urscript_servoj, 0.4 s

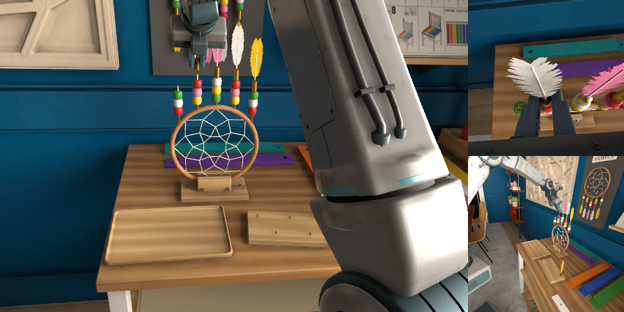R joints 5 32 -12 81 -4 31 17, 737 -189 361, 55 -27 -79, -45 -89 0, 12. Torso joints 525. Base. Camera -22 242 590, 71 -52 -48, -56 -82 5
servoj([0.0932, 0.5569, -0.2013, 1.4065, -0.0695, 0.5463, 0.2887])
rq_move(227)
set_torso([0.525])
set_base([0.000, 0.000, 0.0000])

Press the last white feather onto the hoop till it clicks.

servoj([0.0929, 0.5594, -0.2020, 1.4137, -0.0697, 0.5361, 0.2893])
rq_move(255)
set_base([0.000, 0.000, 0.0005])
